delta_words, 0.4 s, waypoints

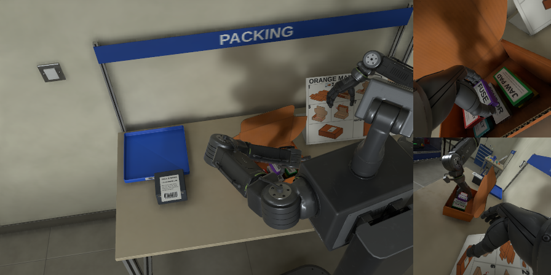R 474 1065 1057, 1 98 -21, -100 0 -3, 70, tips 12 -2 105, 18 80 105, 3 81 106, -10 81 103, -23 80 90. L 226 1259 905, 0 100 0, 35 0 -94, 55, tips 13 -6 105, 17 -74 105, 3 -74 105, -10 -74 102, -23 -71 92. Base. Camera 1327, -4 76 65, 100 5 0

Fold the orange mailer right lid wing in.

R left 2 up 1 near 1 tipaway 0 close 1t500500500i500500500m500500500r500500500l499501499 L right 1 down 27 near 1 tipaway 0 close 15t500486499i500507500m500504500r500501500l500500500 B500500500
